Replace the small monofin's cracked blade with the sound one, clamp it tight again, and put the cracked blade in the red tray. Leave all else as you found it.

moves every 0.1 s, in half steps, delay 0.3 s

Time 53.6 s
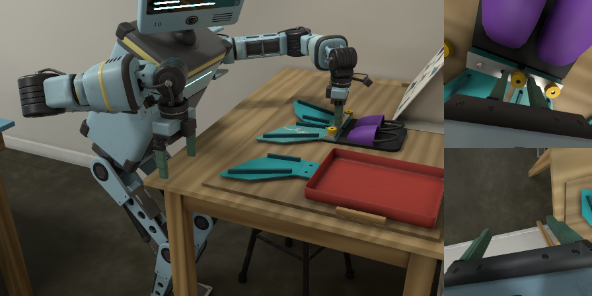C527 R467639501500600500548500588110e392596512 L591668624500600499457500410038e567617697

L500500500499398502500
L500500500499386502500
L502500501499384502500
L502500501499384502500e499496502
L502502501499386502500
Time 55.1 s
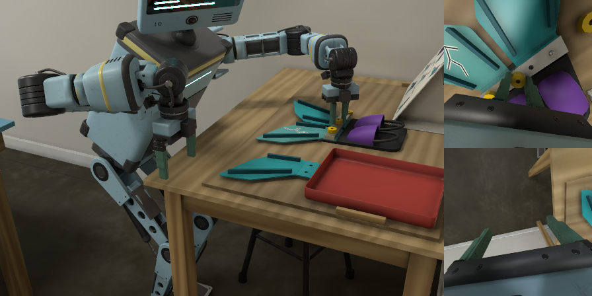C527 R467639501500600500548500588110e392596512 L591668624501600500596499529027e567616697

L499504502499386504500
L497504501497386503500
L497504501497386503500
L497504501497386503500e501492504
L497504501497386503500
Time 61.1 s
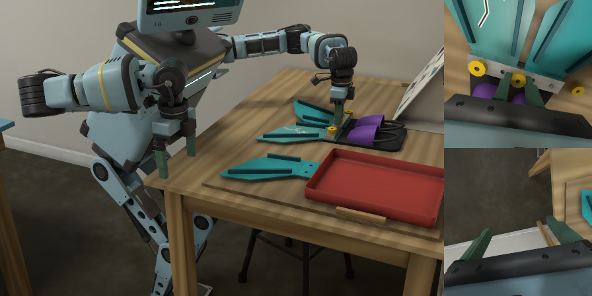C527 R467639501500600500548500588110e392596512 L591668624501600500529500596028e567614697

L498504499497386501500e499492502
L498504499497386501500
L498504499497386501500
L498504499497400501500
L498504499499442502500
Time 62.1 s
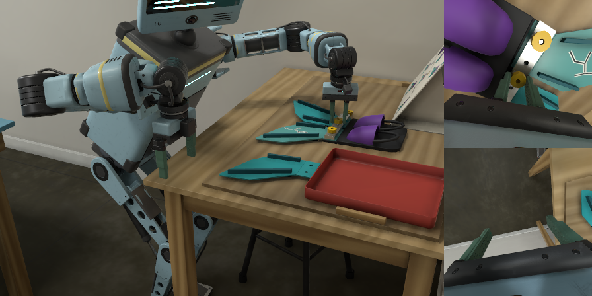C527 R467639501500600500548500588110e392596512 L591668624501600500402501522028e566612697

L498498499500614500500
L498496499501614498500
L500498500501614498500
L500500500501614498500
L500500500501614498500
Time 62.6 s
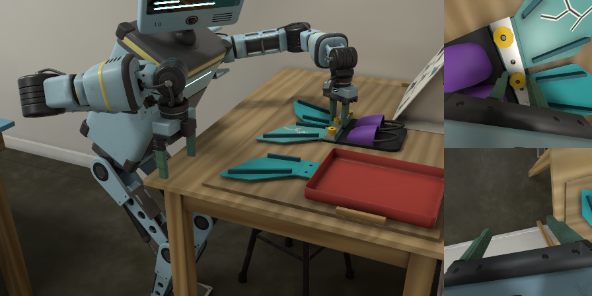C527 R467639501500600500548500588110e392596512 L591668624500600500454500589038e567613697

L500498500500614500500
L500500500500614500500e501500498
L500502500501614498500
L500500500501614498500
L500500500500614500500
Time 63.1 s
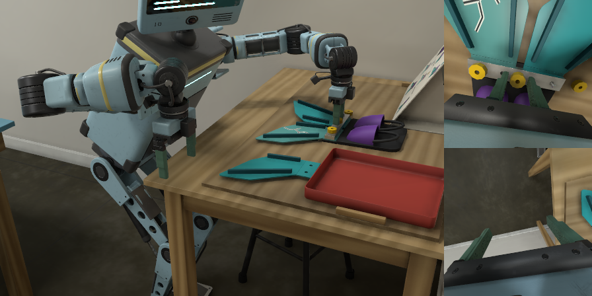C527 R467639501500600500548500588110e392596512 L591668624500600500556500583038e567615697

L500500500500614500500
L500500500501614498500
L500500500501614498500e499498502
L500500500500614500500
L502500501500614500500
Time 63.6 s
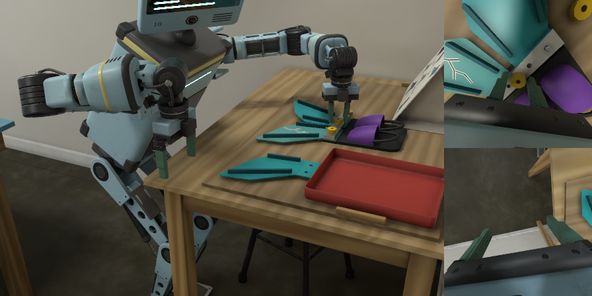C527 R467639501500600500548500588110e392596512 L591668624500600500600500491038e567616697

L502500501501614498500
L500500500501614498500
L498500499500614500500e499500502
L500502500500614500500
L500500500501614498500
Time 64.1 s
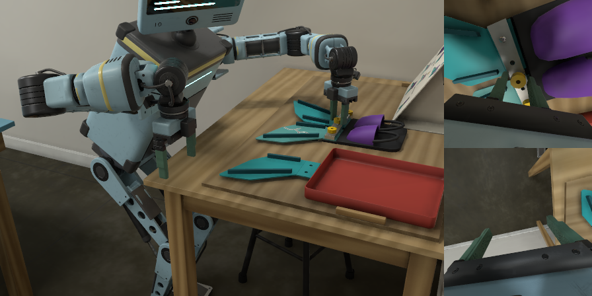C527 R467639501500600500548500588110e392596512 L591668624500600500540500408038e567617697

L500500500501614498500
L500500500501608498462
L500500500500538500500e500498500
L500500500499448502500
L500500500499398502500
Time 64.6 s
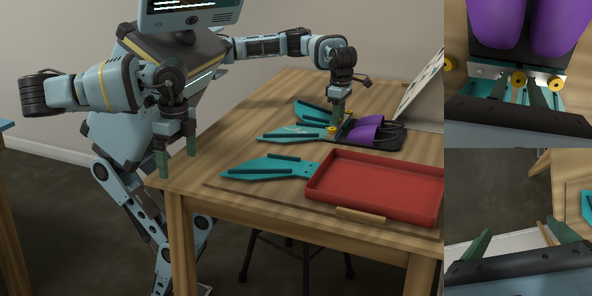C527 R467639501500600500548500588110e392596512 L591668624500600500439500421037e567618697

L500500500499386502500
L500502500499384502500e499494504
L500502500499384502500
L500502500497386501500
L502502501497386501500
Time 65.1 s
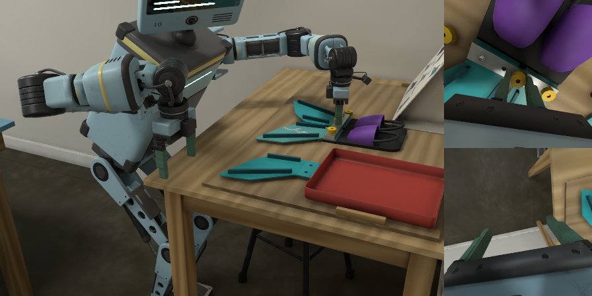C527 R467639501500600500548500588110e392596512 L591668624501600500494500400029e567617697

L499504502497386503500
L499504502497386501500e499492502
L499504502497386501500
L499504502499386502500
L499504502499386502500
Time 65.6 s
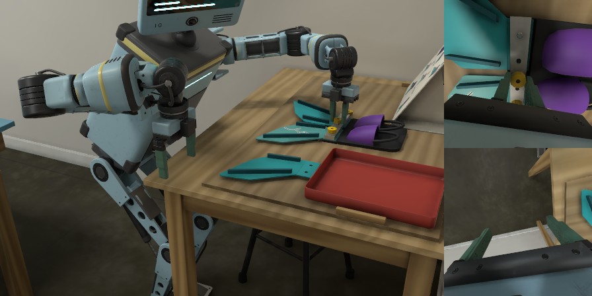C527 R467639501500600500548500588110e392596512 L591668624500600500585500447029e567617697

L499504502499386502500
L499504502499386502500
L499504502499386502500e499492502
L499504502499386504500
L499504502499386504500
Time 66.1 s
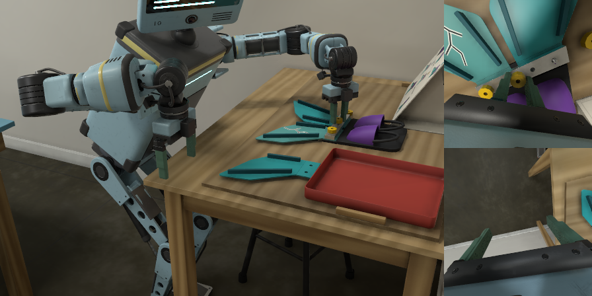C527 R467639501500600500548500588110e392596512 L591668624501600500588500548029e567615697

L499504502499386504500
L497504501499386504500
L497504501497384501500e500492500
L498504499497384501500
L498504499497386503500
